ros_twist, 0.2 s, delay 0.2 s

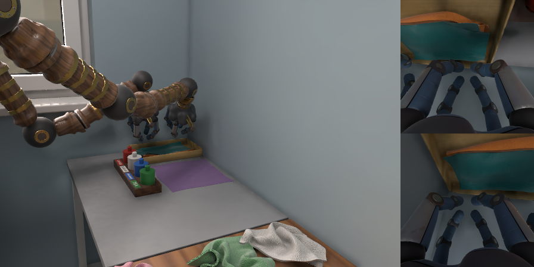R 887 210 880, 26 55 -80, -58 75 32, 30, tips 0 -25 179, 25 0 179, 0 25 178, -25 0 178. L 722 246 874, 22 35 -91, -81 -46 -38, 27, tips 0 23 179, 24 0 179, 0 -23 179, -23 0 179. Base. Camera -47 -1023 1341, 63 72 -30, 76 -65 3

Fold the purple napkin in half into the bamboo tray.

right_twist: {linear: {x: -0.004, y: -0.028, z: 0.023}, angular: {x: -0.11, y: 0.01, z: -0.01}}
right_gripper: {position: 0.030}
right_thumb: {thumb_x: 0.000, thumb_y: 0.000, thumb_z: 0.000}
right_index: {index_x: 0.000, index_y: 0.000, index_z: 0.000}
right_middle: {middle_x: 0.000, middle_y: 0.000, middle_z: 0.000}
right_ring: {ring_x: 0.000, ring_y: 0.000, ring_z: 0.000}
left_twist: {linear: {x: -0.008, y: -0.025, z: 0.023}, angular: {x: -0.11, y: -0.01, z: -0.01}}
left_gripper: {position: 0.027}
left_thumb: {thumb_x: 0.000, thumb_y: 0.000, thumb_z: 0.000}
left_index: {index_x: 0.000, index_y: 0.000, index_z: 0.000}
left_middle: {middle_x: 0.000, middle_y: 0.000, middle_z: 0.000}
left_ring: {ring_x: 0.000, ring_y: 0.000, ring_z: 0.000}
cmd_vel: {linear: {x: 0.000, y: 0.000}, angular: {z: 0.00}}
